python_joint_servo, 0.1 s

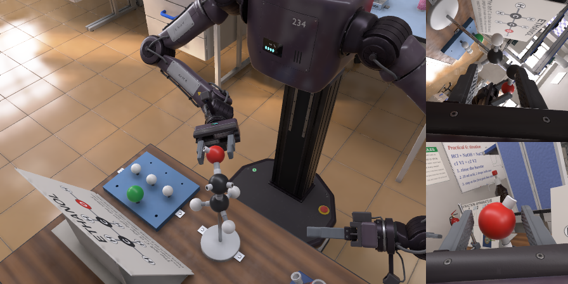R joints 41 41 -92 121 52 -12 46, 480 40 1018, 78 58 23, 62 -75 -24, 60. L joints -7 56 18 95 -71 35 150, 475 307 952, 41 -87 -28, 58 1 82, 47. Torso joints 682. Base. Camera 911 407 1653, -52 -45 -72, -63 77 -3
right.servo_j([0.718, 0.710, -1.614, 2.104, 0.910, -0.217, 0.808])
right.gripper.move(0.060)
left.servo_j([-0.119, 0.978, 0.320, 1.666, -1.245, 0.609, 2.613])
left.gripper.move(0.047)
torso.move(0.682)
base.move(0.000, 0.000, 0.000)

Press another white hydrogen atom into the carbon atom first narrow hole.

right.servo_j([0.717, 0.712, -1.615, 2.105, 0.910, -0.215, 0.808])
